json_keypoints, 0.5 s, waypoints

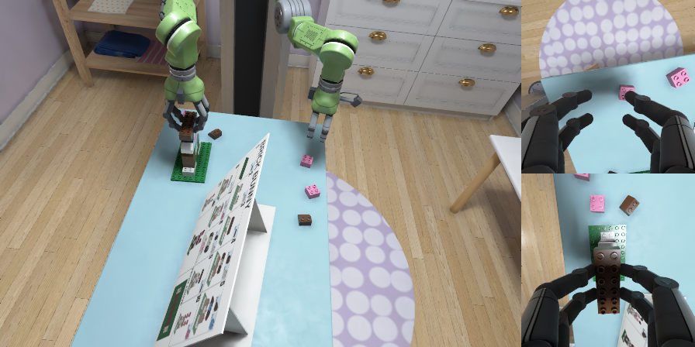R 541 128 869, 0 0 -100, -41 91 0, 25, tips 19 -20 145, 18 20 145, -18 20 145, -18 -20 145. L 332 431 824, 0 0 -100, 98 18 0, 43, tips 18 29 147, 18 -29 147, -18 -29 146, -18 29 146. Base. Camera 1115 583 1498, -61 -25 -75, -45 89 7
{"right": {"points": [540.1, 128.1, 988.7, 549.6, 107.4, 868.8, 531.5, 148.1, 868.6], "thumb": [18.6, -20.3, 145.2], "index": [18.4, 20.2, 145.5], "middle": [-18.4, 20.2, 145.5], "ring": [-18.4, -20.4, 145.2]}, "left": {"points": [332.1, 430.9, 944.2, 362.9, 436.9, 824.2, 301.4, 425.3, 824.2], "thumb": [18.1, 29.2, 146.5], "index": [18.4, -29.4, 146.7], "middle": [-18.4, -28.6, 146.4], "ring": [-18.4, 28.8, 146.4]}, "base": [0.0, 0.0, 0.000]}

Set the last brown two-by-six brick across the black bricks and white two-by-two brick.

{"right": {"points": [539.2, 126.8, 972.6, 545.6, 113.0, 852.7, 533.6, 139.9, 852.5], "thumb": [18.5, 10.9, 128.8], "index": [18.4, -23.8, 117.2], "middle": [-18.4, -23.6, 117.9], "ring": [-18.4, 23.3, 117.8]}, "left": {"points": [331.6, 430.7, 944.4, 362.5, 436.9, 824.4, 301.0, 425.3, 824.4], "thumb": [18.1, 29.3, 146.5], "middle": [-18.4, -28.8, 146.4], "ring": [-18.4, 28.9, 146.3]}, "base": [0.1, -0.2, 0.000]}
